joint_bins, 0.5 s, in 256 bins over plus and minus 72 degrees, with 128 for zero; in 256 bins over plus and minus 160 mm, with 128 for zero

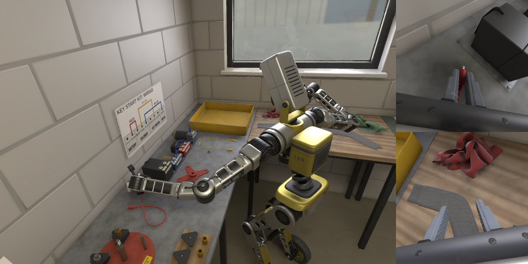R joints -45 58 79 132 -109 95 -151, 298 -500 172, 55 -23 -80, -40 -92 0, 50. L joints 11 74 5 52 -72 71 -66, 442 644 63, 67 -26 -69, -37 -93 -1, 12. Torso joints 369. Base. Camera -449 895 839, 71 -51 -49, -61 -79 -8

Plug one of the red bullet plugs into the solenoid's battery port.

128 128 128 128 128 128 128 115 85 131 172 164 115 122 112 0 128 128 128 128
